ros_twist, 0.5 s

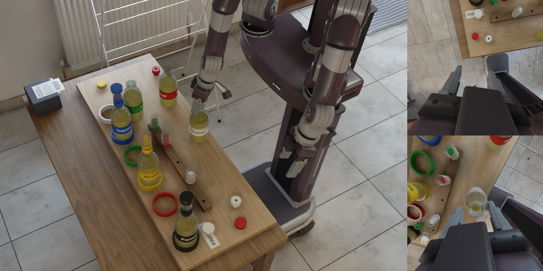R 355 -87 216, 9 -15 -98, -83 -56 0, 60. L 304 346 336, 19 -8 -98, -35 -94 1, 60. Base. Camera 985 925 1478, -35 -54 -77, -86 51 4

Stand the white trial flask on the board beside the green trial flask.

right_twist: {linear: {x: 0.000, y: -0.001, z: -0.031}, angular: {x: 0.00, y: 0.00, z: 0.00}}
right_gripper: {position: 0.060}
left_twist: {linear: {x: 0.000, y: 0.000, z: 0.000}, angular: {x: 0.00, y: 0.00, z: 0.00}}
left_gripper: {position: 0.060}
cmd_vel: {linear: {x: 0.000, y: 0.000}, angular: {z: 0.000}}
